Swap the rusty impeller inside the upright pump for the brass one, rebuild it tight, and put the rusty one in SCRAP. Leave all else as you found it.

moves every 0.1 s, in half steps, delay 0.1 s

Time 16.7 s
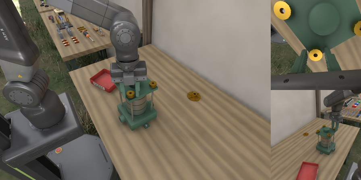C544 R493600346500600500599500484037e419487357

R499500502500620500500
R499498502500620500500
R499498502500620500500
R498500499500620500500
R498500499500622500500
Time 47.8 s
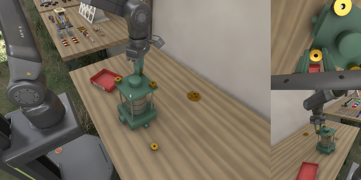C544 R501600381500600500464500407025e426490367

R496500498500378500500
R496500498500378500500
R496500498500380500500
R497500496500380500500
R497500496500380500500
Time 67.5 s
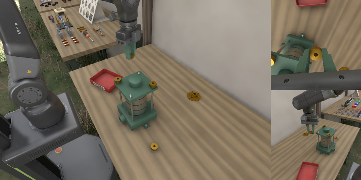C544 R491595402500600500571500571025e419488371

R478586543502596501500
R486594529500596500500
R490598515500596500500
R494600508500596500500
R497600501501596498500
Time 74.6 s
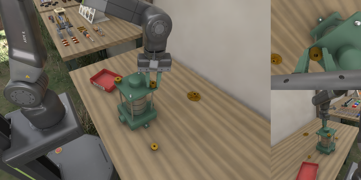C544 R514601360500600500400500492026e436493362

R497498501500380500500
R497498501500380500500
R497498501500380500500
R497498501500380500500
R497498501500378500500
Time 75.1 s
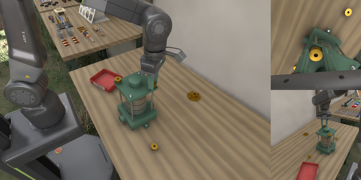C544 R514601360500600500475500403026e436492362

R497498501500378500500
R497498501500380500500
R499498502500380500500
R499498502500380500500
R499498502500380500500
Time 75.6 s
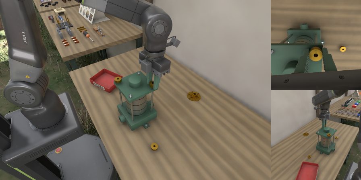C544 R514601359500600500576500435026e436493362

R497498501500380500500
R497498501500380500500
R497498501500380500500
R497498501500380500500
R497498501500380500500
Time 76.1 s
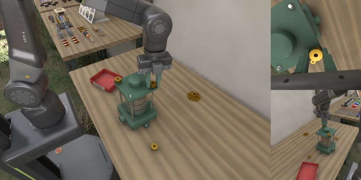C544 R514601359500600500592500540026e436493362

R497498501500378500500
R497498501500378500500
R497498501500388500510
R497498501500430500500
R497498501500474500500
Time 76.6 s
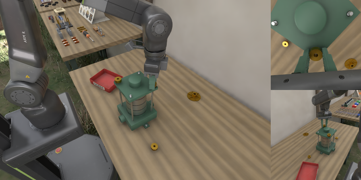C544 R514601360500600500510500600026e436493362

hold
hold
hold
R498498499500550500500
R497498501500600500500
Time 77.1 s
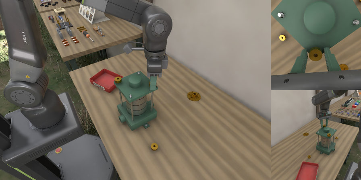C544 R514601360500600500519500598036e436493362

R497500501500620500500
R497500501500620500500
R498498499500620500500
R498498499500620500500
R500498500500620500500
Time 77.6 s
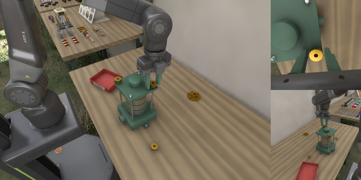C544 R514601360500600500597500526036e436492362

R499500502500620500500
R497500501500620500500
R497498501500620500500
R498498499500620500500
R498498499500620500500
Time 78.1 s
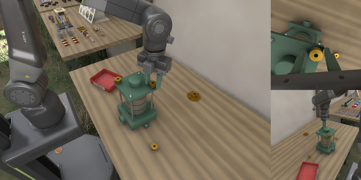C544 R514601360500600500566500425036e436492362

R498500499500620500500
R497498501500620500500
R497498501500620500500
R497498501500620500500
R497500501500620500500
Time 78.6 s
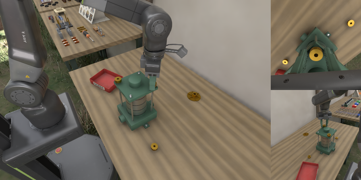C544 R514601360500600500471500404036e436492362

R498500499500620500500
R498498499500620500500
R497498501500620500500
R497498501500620500500
R497500501501620498500
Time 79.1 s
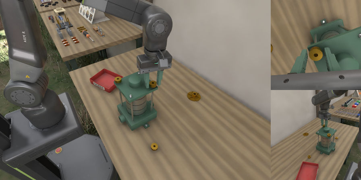C544 R514601360500600500401500484036e436493362

R498500499501622498500
R498498499500622500500
R498498499500620500500
R499498502500612500464
R497498501500570500500
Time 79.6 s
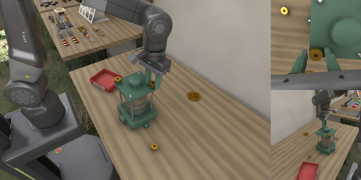C544 R514601360500600500443500582036e436493362

R497500501500526500500
hold
hold
hold
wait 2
R497498501500450500500
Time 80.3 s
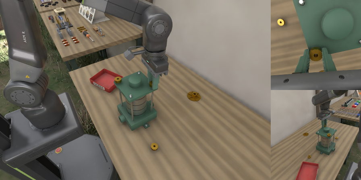C544 R514601360500600500461500592025e436493362

R497498501500400500500
R497498501500380500500
R497498501500380500500
R497498501500380500500
R497498501500380500500
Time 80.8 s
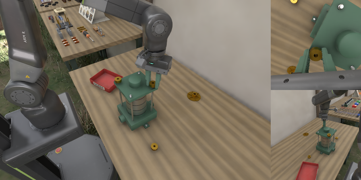C544 R514601360500600500403500525025e436493362

R497498501500380500500
R497498501500380500500
R497498501500380500500
R497498501500380500500
R497498501500378500500
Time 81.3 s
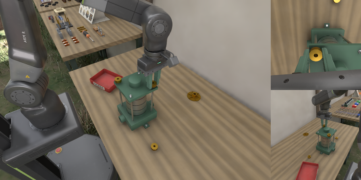C544 R514601360500600500435500424025e436492362

R497498501500378500500
R497498501500380500500
R497498501500380500500
R497498501500380500500
R497498501500380500500
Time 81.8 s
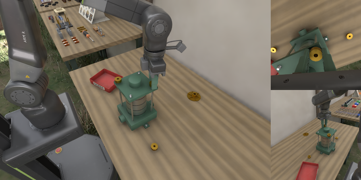C544 R514601360500600500541500409025e436492362

R497498501500380500500
R497498501500380500500
R497498501500380500500
R497498501500380500500
R497498501500380500500
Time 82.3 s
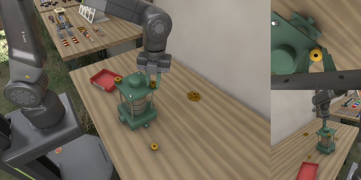C544 R514601360500600500599500486025e436492362

R497498501500380500500
R497498501500378500500
R497498501500378500500
R497498501500380500500
R497498501500388500512
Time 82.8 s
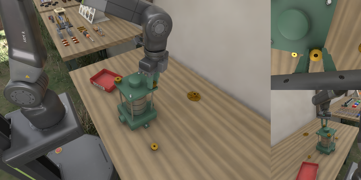C544 R514601360500600500546500589025e436492362

R497498501500430500500
R497498501500474500500
hold
hold
hold
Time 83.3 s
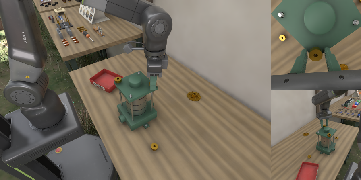C544 R514600360500600500505500600037e436492362

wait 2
R498498499500550500500
R498498499500600500500
R499498502500618500500
R499500502500620500500
R497500501500620500500
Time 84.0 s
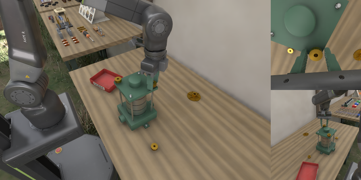C544 R514600360500600500568500574037e436492362

R498498499498620499500
R498498499498620499500
R497498501500620500500
R497498501500620500500
R498498499500620500500
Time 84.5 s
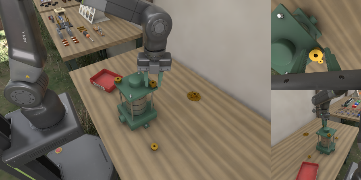C544 R514600360500600500598500482037e436492362

R498500499500620500500
R497500501500620500500
R497500501500620500500
R497498501500620500500
R498498499500622500500
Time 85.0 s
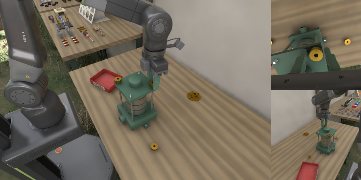C544 R514600360500600500527500404037e436492362

R498498499500622500500
R497498501501620498500
R497498501501620498500
R497500501500620500500
R498500499500620500500
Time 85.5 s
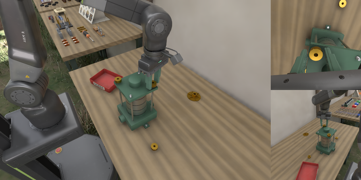C544 R514600360500600500424500435037e436492362

R500498500500620500500
R498498499500620500500
R497500501500620500500
R497500501500620500500
R497498501500620500500
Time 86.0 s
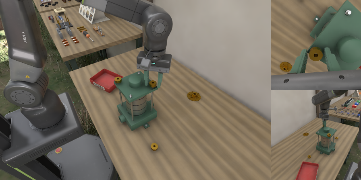C544 R514600360500600500413500550037e436492362

R498498499500612500463
R498498499500570500500
R497498501500526500500
hold
hold
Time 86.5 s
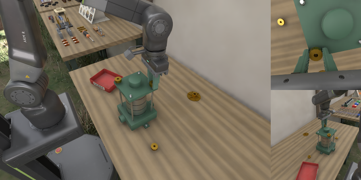C544 R514600360500600500461500592027e436492362

hold
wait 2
R497498501498450499500
R497498501500400500500
R497498501500380500500
R497498501501380498500
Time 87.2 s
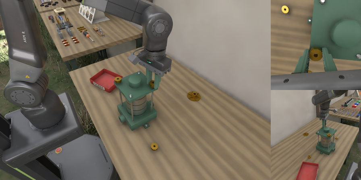C544 R514600360500600500417500555027e436492362

R497498501500380500500
R497498501500380500500
R497498501500380500500
R497498501500380500500
R497498501500380500500
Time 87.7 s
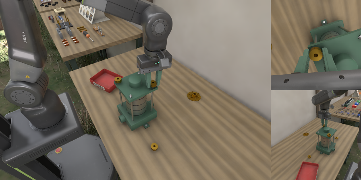C544 R514600359500600500409500459027e436492362

R497498501500380500500
R497498501500380500500
R497498501500380500500
R497498501500380500500
R497498501500378500500
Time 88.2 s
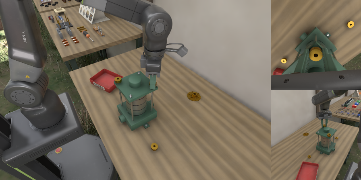C544 R514600360500600500497500400027e436492362

R497498501500378500500
R497498501500380500500
R497498501500380500500
R497498501500380500500
R497498501500380500500
